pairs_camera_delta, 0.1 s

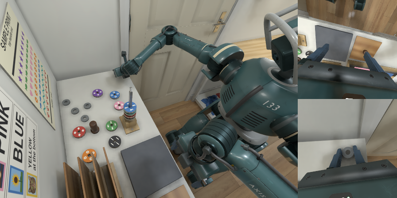R -189 -168 901, -49 -5 87, 81 -40 43, 35. L 113 209 458, -13 62 77, 43 74 -52, 110. Base. Camera 637, 13 -62 -77

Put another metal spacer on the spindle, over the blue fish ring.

R: position x=+5 y=-8 z=-19 rotation rx=+0.2 ry=-0.9 rz=-1.2 grip=-9 | base forward=+0 left=+0 turn_left=+0.0
